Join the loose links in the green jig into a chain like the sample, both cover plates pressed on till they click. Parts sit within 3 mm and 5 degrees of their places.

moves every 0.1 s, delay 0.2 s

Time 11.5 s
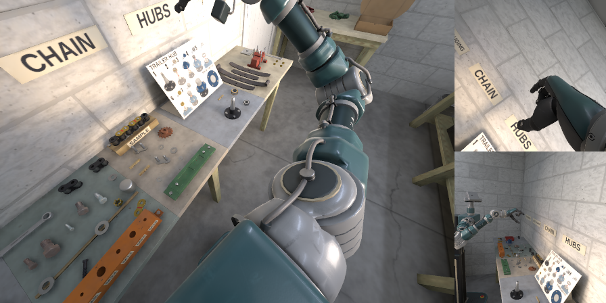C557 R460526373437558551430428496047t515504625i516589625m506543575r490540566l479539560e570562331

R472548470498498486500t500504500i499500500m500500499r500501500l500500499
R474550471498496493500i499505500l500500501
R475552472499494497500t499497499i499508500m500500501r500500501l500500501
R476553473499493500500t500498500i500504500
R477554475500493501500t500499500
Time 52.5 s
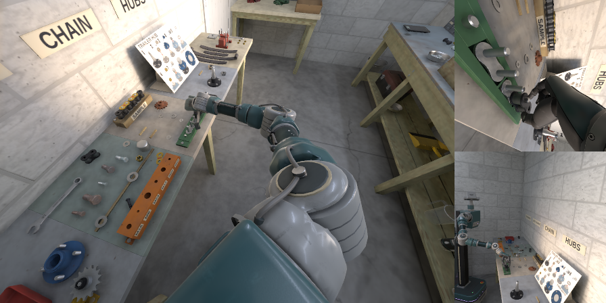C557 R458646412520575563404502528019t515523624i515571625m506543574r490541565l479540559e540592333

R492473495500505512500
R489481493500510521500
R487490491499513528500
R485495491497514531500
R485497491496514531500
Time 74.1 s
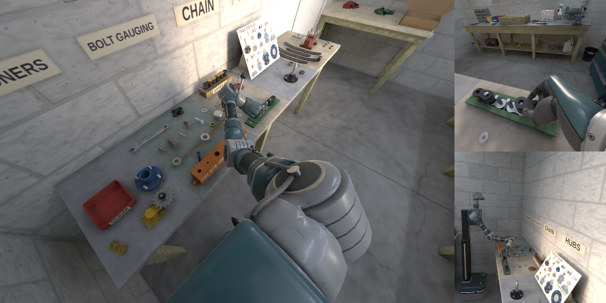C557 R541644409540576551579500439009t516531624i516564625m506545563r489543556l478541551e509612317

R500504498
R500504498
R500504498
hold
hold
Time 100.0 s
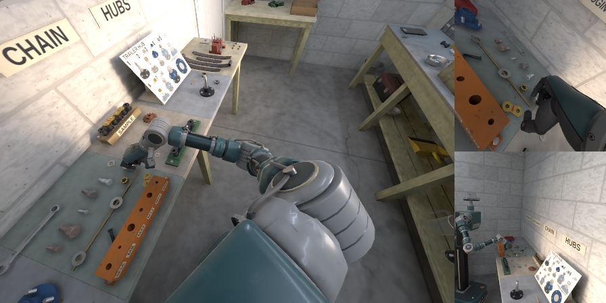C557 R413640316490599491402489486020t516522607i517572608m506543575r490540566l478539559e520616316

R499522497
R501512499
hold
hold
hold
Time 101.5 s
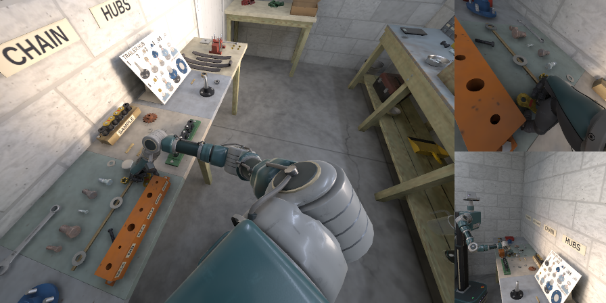C557 R411662314505598480403500477020t516522607i517572607m506543575r490540566l478539559e510617313

hold
R500501499t500503499i500498500
Rt501509499i501492500
R500500498t501512500i501488501
Ri501489500
Rt500503500i500499500
Rt500496498i501498497m500500499r500500499
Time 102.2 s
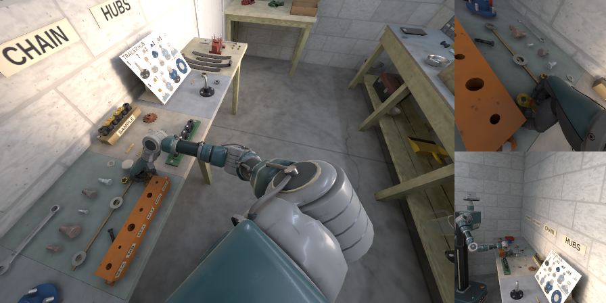C557 R411662314505598480403500477010t517530606i517565608m506543575r490540566l478539559e510617312

Rt500498497i501496496m500500497r500500497l501500497
Ri501496498
Rt500502500i500496500m500500497r500500497
Ri500497500m500500497r500500497l501500498
Rm500500497l500500498
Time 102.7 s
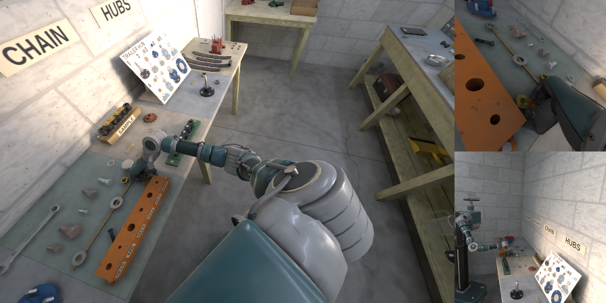C557 R411662314505598480403500477011t517527605i518563607m507543572r490540564l479539557e510617312

R500499499t500502498i501496498m500500497r500500497l500500498
R500497499m500500497l500501498
R500493499m500500497r500501498
R500486499t500502499l500501499
R500480499m500501498r500501499l500501499
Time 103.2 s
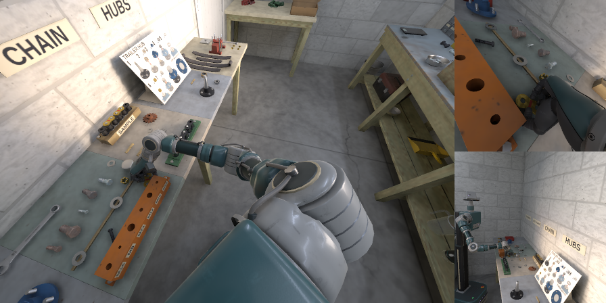C557 R411662314505598480403500477010t517528606i518563608m507543568r490540560l479539554e510617313

R501473501501501500500
R504467505500502500500r499501499l500501499
R512463515500506500500
R520464527500511500500
R525470536500514500500
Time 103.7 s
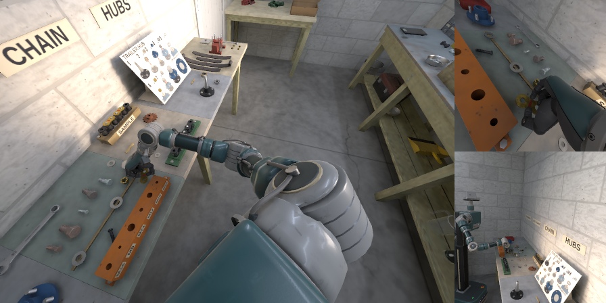C557 R412650315505598480402500479010t518529607i518563608m507544565r490541558l478541553e511615316

R528478540500515500500
R530485543500516500500
R531491544500516500500
R531496544500515499500
R531501543500514499500
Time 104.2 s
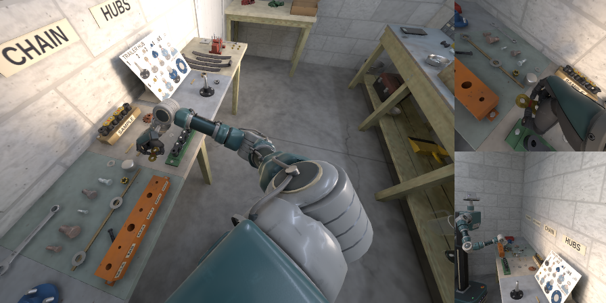C557 R424636334499598479400500504010t518529607i518563608m507544565r490542558l478541552e525610322

R528507539500512500500
R523513533500508500500
R514517520500504500500
R505518507
R501512500
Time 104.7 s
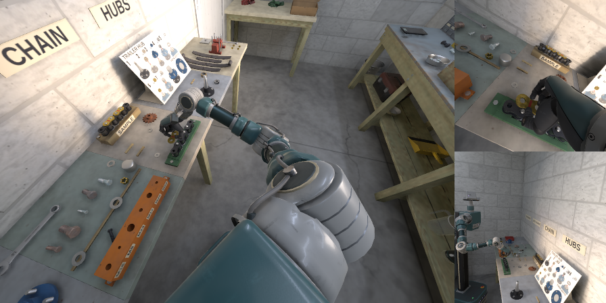C557 R439638356494598479404500526010t518529607i518563608m507544565r490542558l478541552e536607324

hold
hold
hold
R500500499
R500503499501500500500
R500505498501500501500
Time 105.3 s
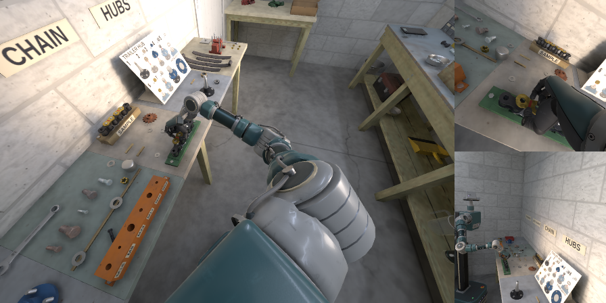C557 R441643358494598480404500527010t518529607i518563608m507544565r490542558l478541552e537609323

R500505498
R500503499
R500504499
R500505498
R500505498
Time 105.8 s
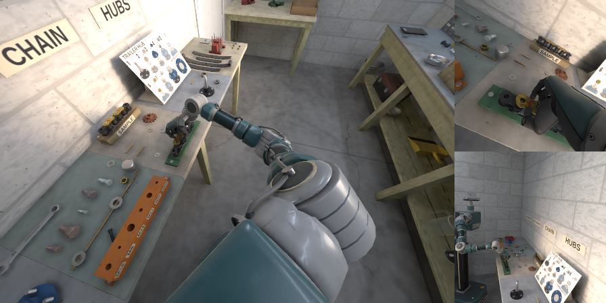C557 R441646359493598480404499527010t518529607i518563608m507544565r490542558l478541552e538609322

R500504498
R500504498
R500503499
hold
hold
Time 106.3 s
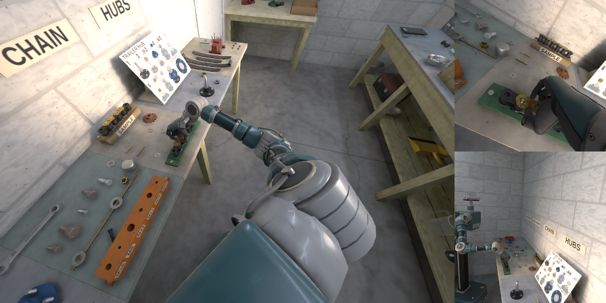C557 R441649359493598480404499527010t518529607i518563608m507544565r490542558l478541552e538610321

Rt499503498i501493497
R500504498t499511494i502487493m500500501r500500501l501499501
R500508498t501520489i504479487
R500513498t501523487i505476484m500500499r500501499l500500499
R500517499
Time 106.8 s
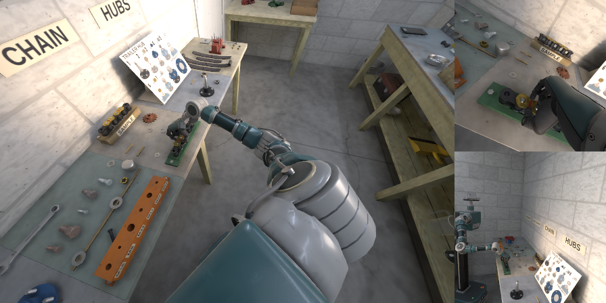C557 R441649359493598480404499527010t518529606i518563608m507544565r490542558l478541552e537610321

R500518498t502524487m500501498r500501498
R500519498i504476485
hold
R500519498
hold
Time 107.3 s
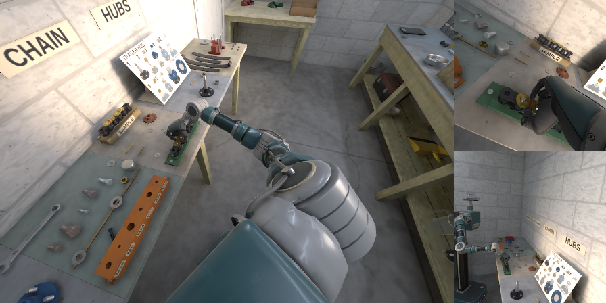C557 R440650360492598481404497527011t519529605i519564607m507545563r490543557l478541551e536611323

hold
R499503500t501522490i504477487m500500499r500501499l500501499
R499503498t501518492i503481490
R499502498t500514494i502484492
R500500498t500512494i502487493
Rt500510495i502488494
R500500498t500509496i502490495
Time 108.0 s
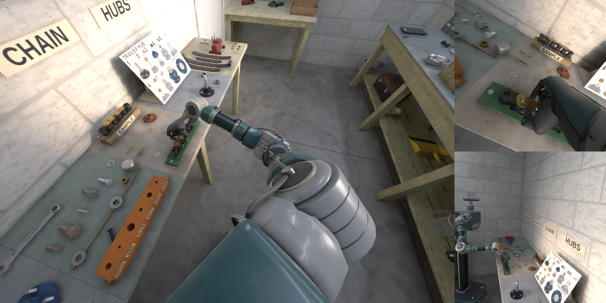C557 R440649359493598480404499527010t518528607i518563608m507545563r490543556l478542551e537610322

Rt500508496
Rt500507496i502491495
R500499498i502492496
R500498498t500506497
R500496498i501492496
hold
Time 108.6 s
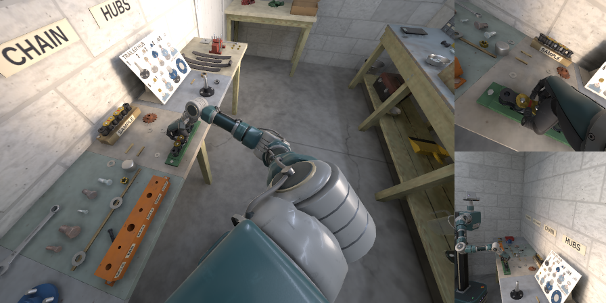C557 R441649359493598480404499527010t518529607i518563608m507545563r490543556l478542551e537610321

hold
hold
R500498499
R500499499t500504498i501494497
R500500499t500501499i500498499
Rt500499500i500501500
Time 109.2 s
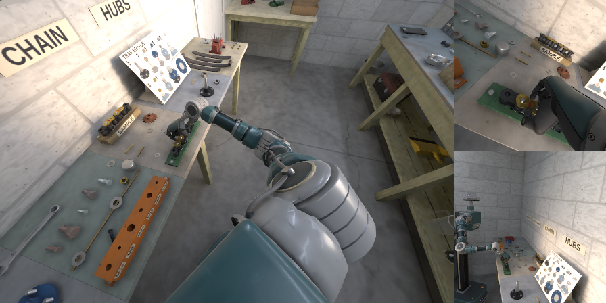C557 R441649358493598480404499527010t518529607i518563608m507545563r490543556l478542551e538610321

Rt500498500i500502500
Rt500497500i500503500
Rt499495500i499506500m500499504r500499502l500499501
Rt499498499m500499506r500498506l501497503
Rm500500506r500499504l501498506
Ri500501499m500500506r500498506l501499504
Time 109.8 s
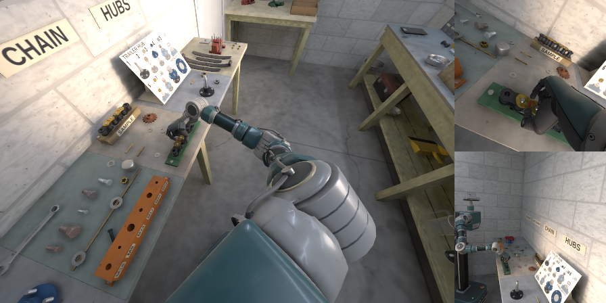C557 R441649359493598480404499527015t518525607i517566608m507545563r490543556l478542551e537610321

Ri500500499m500500505r500499505
Rm500499504r500498503l500500502
Rm500499503r500500502
hold
R500498498r500500501l501500502
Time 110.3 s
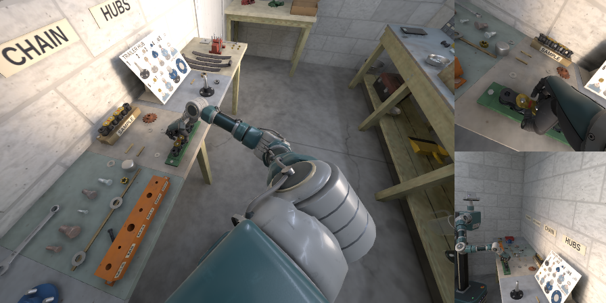C557 R441649359493598480404499527017t517525606i517569608m507544573r490540564l478540556e537610321

R500491498r500500501
R500484499501500500500t500497500i500502500
R500477499503499502500
R500474498506498504500t500498500
R501479496512496507500l500499501
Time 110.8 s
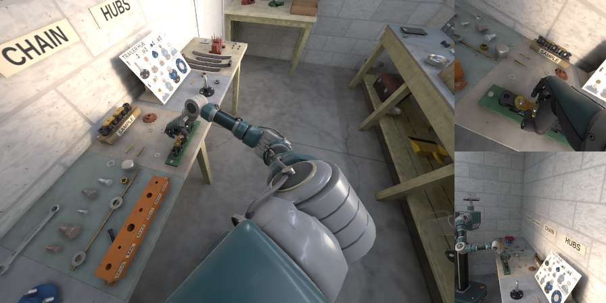C557 R441645359493598481404498527018t517523606i517570608m507543574r490540566l479540559e538610322

R501488495518494510500
R500493495522493511500
R499494496523493511500
R498495495523493510500
R497496495523493510500
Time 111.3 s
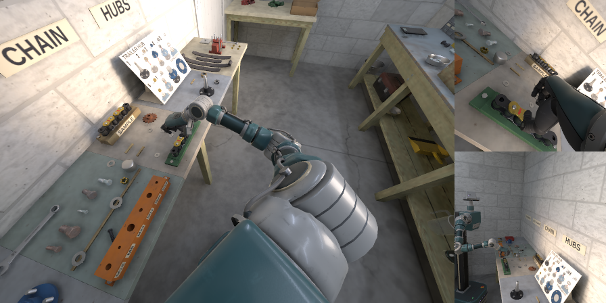C557 R440636358478597509404477514020t517522606i517571608m507543574r490540566l479539560e546610320

R497497495522494509500
R497498496519495507500
R495498496515496505500
R494499496511497503500
R496499497506499502500
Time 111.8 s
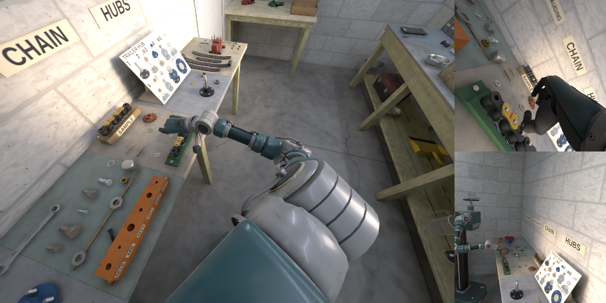C557 R438634358461583540408461491020t517522606i517571608m507543574r490540566l479539560e554613314

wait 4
R500500499
hold
R500500499
hold
hold
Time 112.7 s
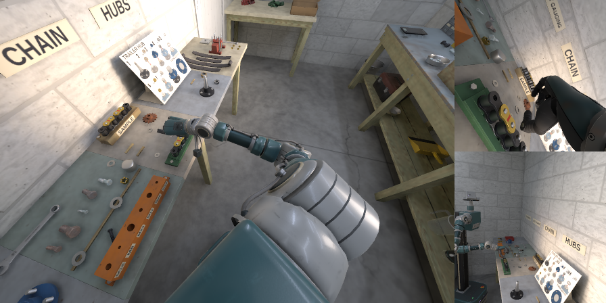C557 R436634358458579545410460487020t517522606i517571608m507543574r490540566l479539560e555614312

hold
B500500501
B500500506
B500499513
B500499521
B500499527
B500499534
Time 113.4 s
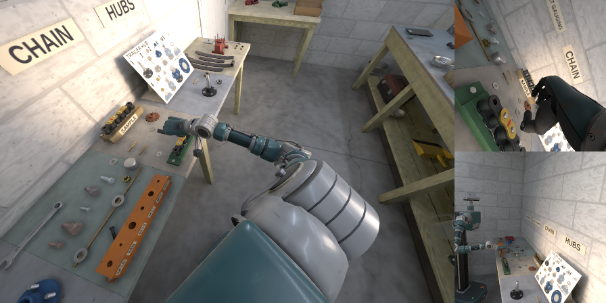C557 R436634358458579545410460487020t517522606i517571608m507543574r490540566l479539560e555614312

R500499498 B499498540
B499498547
B500498552
B500498558
B500497563
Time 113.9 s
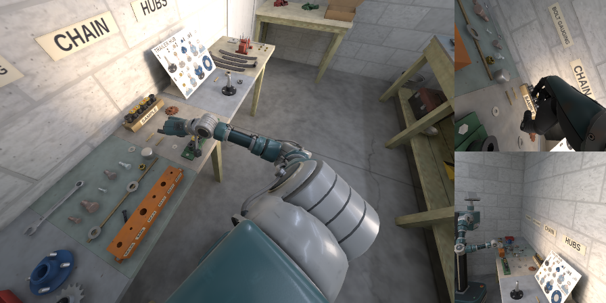C557 R437634358458579545410460487020t517522606i517571608m507543574r490540566l479539560e556614312

B500497567
B500497571
B499497575
B499497579
B500496581
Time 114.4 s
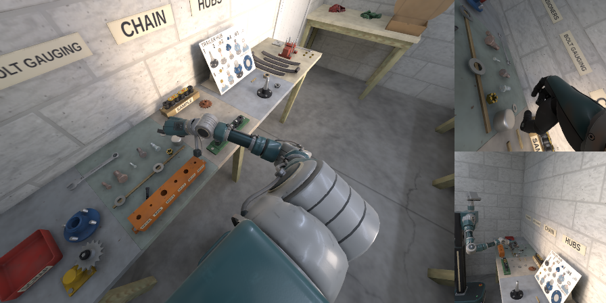C557 R437634358458579545410460487020t517522606i517571608m507543574r490540566l479539560e557614311

B500496583
B500496584
B500497585
B500497585
B499497586
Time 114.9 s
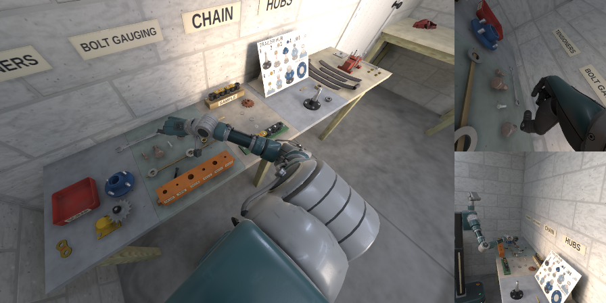C557 R437634358458579545409460487020t517522606i517571608m507543574r490540566l479539560e554614312

B499496585
B500496583
B500496581
B500497579
B500497576
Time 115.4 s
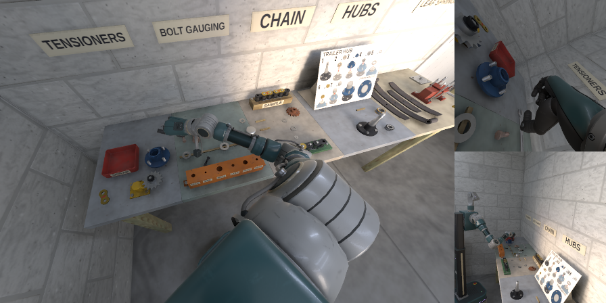C557 R437634358458579545409460487020t517522606i517571608m507543574r490540566l479539560e555614312

B500497572
B499497568
B499498564
B500498559
B500498553
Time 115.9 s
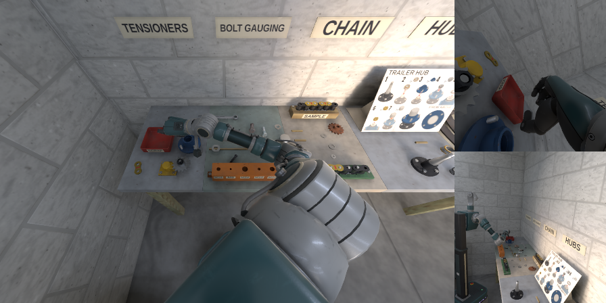C557 R437634358458579545409460487020t517522606i517571608m507543574r490540566l479539560e555614312

B500498547
B500498541
B500498535
B499498529
B499499522
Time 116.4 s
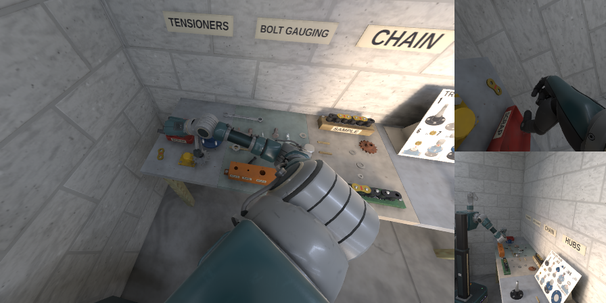C557 R437634358458579545409460487020t517522606i517571608m507543574r490540566l479539560e556614312

B500500515
B500500508
hold
hold
hold
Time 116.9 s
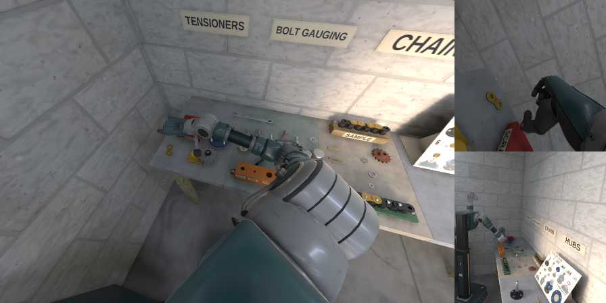C557 R437634358458579545409460487020t517522606i517571608m507543574r490540566l479539560e555614312

R491502496499500500500
R482506493498499499500
R476515490498498501500
R476521490498497501500
R482519493492498493500
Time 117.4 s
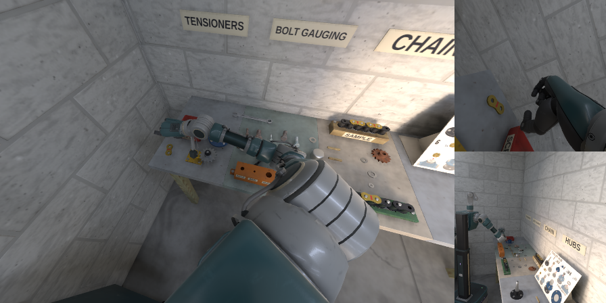C557 R432636356458580544409460487020t517522606i517571608m507543574r490540566l479539560e551615313

R489512498485499484500
R493508500480499479500
R495507501479499478500
R496506500481499480500
R497507500484499483500
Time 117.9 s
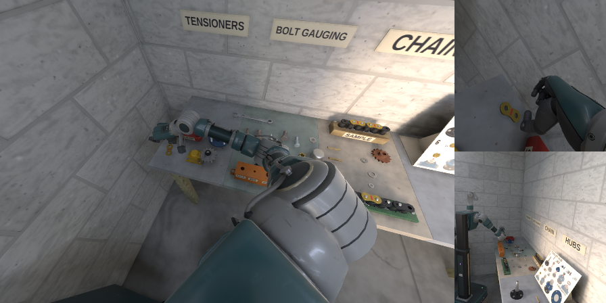C557 R425645354477595522403479492020t517522606i517571608m507543574r490540566l479539560e537614318

R498511499489500488500
R499514499494500493500
R500511498
hold
R500500499500500500500
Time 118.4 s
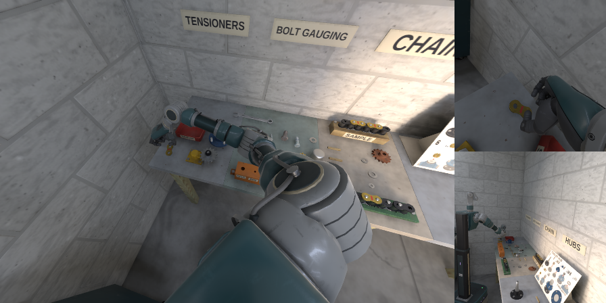C557 R425652354500600500400500493020t517522606i517571608m507543574r490540566l479539560e523609323

R500499499
R500500499
R504502499
R507505499500499500500
R506512499
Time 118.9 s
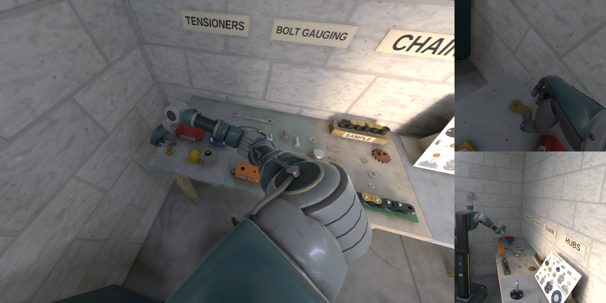C557 R425652354500600500400500493020t517522606i517571608m507543574r490540566l479539560e523609323

R502518499
R500519498
R500515498
R500508499
hold
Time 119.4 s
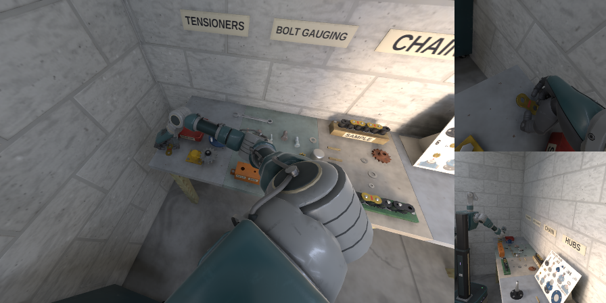C557 R427660354500600500400500492020t517522606i517571608m507543574r490540566l479539560e524611322

hold
hold
hold
hold
R499498499
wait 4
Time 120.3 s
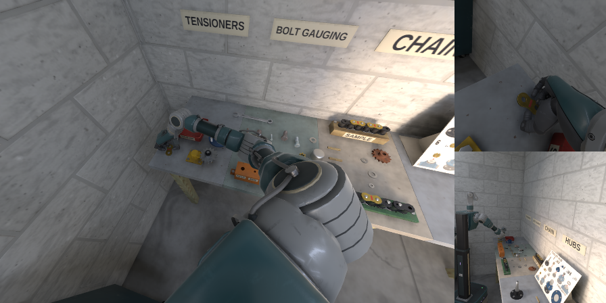C557 R427661354500600500400500492020t517522606i517571608m507543574r490540566l479539560e523611321

R500500498
Rt500506500i500495500
Rt501511500i501489500
Rt501511500i502488500
Rt501508500i501495500
Rt500499500i500499499
R500501499t500498498i500496497m500500498r500500498l500501498
Rm500500497r500500497l501500497
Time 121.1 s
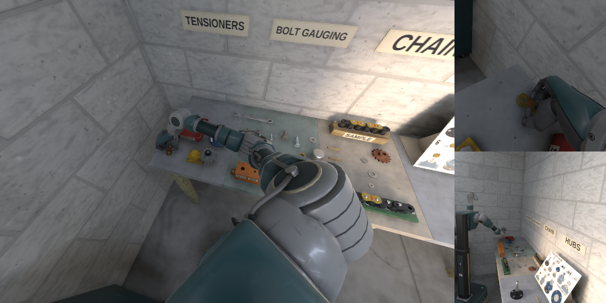C557 R427661354500600500400500492009t517530608i518564609m507543574r490540566l479539560e523611321

Rt500502498i501494498m500500497l501500497
Rm500500497r500500497l501501497
Rm500500497r500500497l501500497
Rm500500497l500500498
R500498499m500500497r500500497l500500498
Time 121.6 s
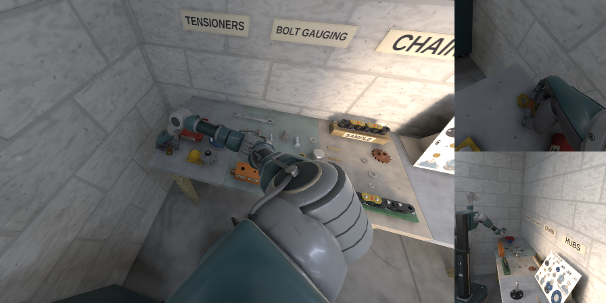C557 R427661354500600500400500492010t518528607i518563608m507543570r490540562l479540556e523611321

R500494498m500500497
R500488498
R500481499m500501498r500501498l500501499
R500473499500503500500
R501465499500508500500
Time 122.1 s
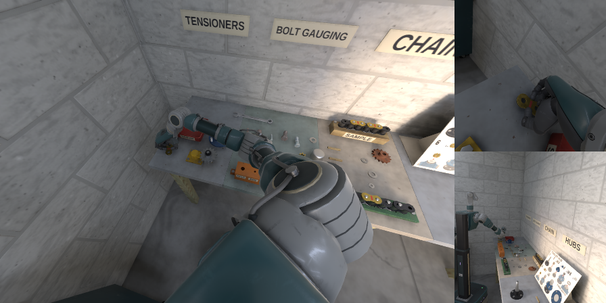C557 R427658354500600500400500492010t518528607i518563608m507543566r490540559l479540553e523611321

R505458499500515500500r499502499l500501499
R512454501500521500500
R517461502500521500500
R520474502500514500500
R516487502500507499500
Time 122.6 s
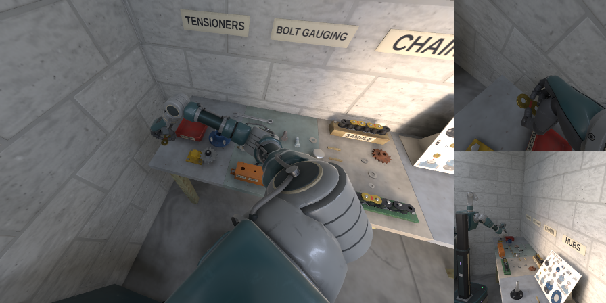C557 R431636355499600500402499520010t518528607i518563608m507544565r490542557l478541552e530607325

R507495501500503499500
R501499499
hold
R500499498
hold
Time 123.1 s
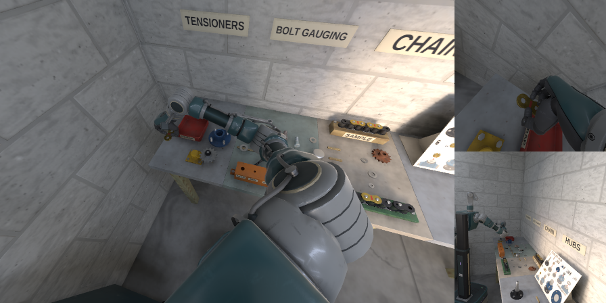C557 R435633356500600500404500527010t518528607i518563608m507544565r490543557l478541552e534606325

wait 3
B500500498
B500500494
R501499498 B500499487
B500499480
B499498473
R500500499 B499498466
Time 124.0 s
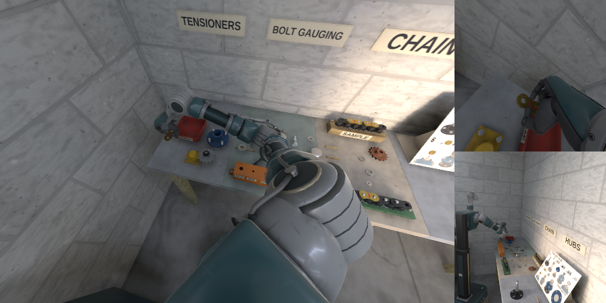C557 R436633356500600500404500527010t518528607i518563608m507544565r490543557l478541552e534606326

B499498460
B499498454
B499497448
B499497442
B499497437
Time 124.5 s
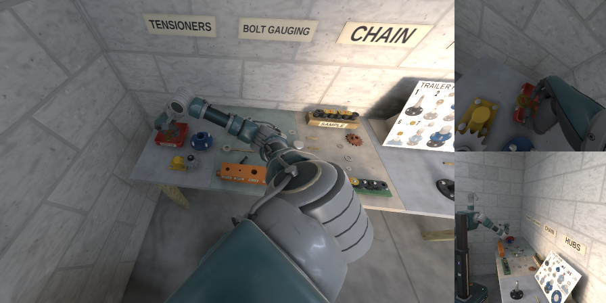C557 R436633356500600500404500527010t518528607i518563608m507544565r490543557l478541552e532606326

B498496433
B498496429
B498496426
B499496422
B499496419
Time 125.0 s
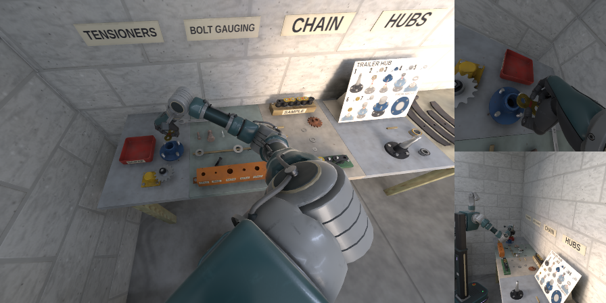C557 R436633356500600500404500527010t518528607i518563608m507544565r490543557l478541552e531606326

B498496417
B498495416
B498495415
B498495414
B498496414
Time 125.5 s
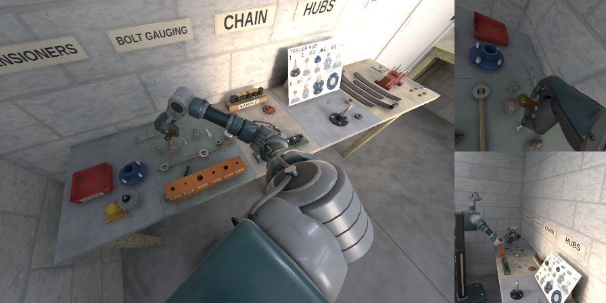C557 R435633356500600500404500527010t518528607i518563608m507544565r490543557l478541552e530606326

B498496415
B498496416
B498495418
B499495420
B499496423
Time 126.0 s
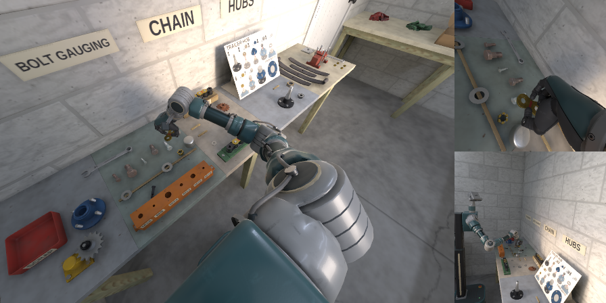C557 R435633355500600500404500527010t518528607i518563608m507544565r490543557l478541552e531606326

B498496427
B498496431
B499497435
B499497439
B499497445
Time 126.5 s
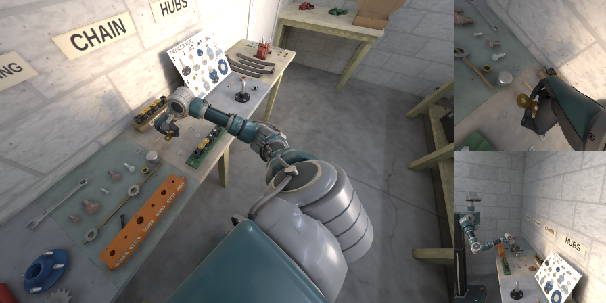C557 R435633355500600500404500527010t518528607i518563608m507544565r490543557l478541552e531606326

B499497451
B499498457
B499498462
B499498469
B500499476
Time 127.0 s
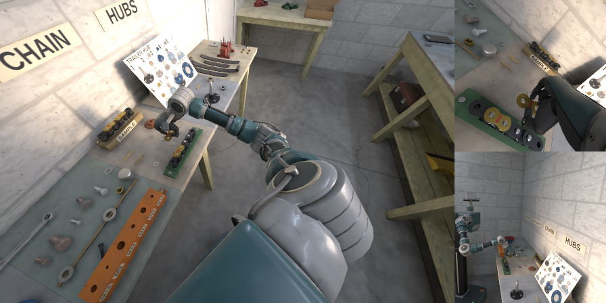C557 R435633356500600500404500527010t518528607i518563608m507544565r490543557l478541552e532606326

B500499483
B500499489
hold
hold
hold
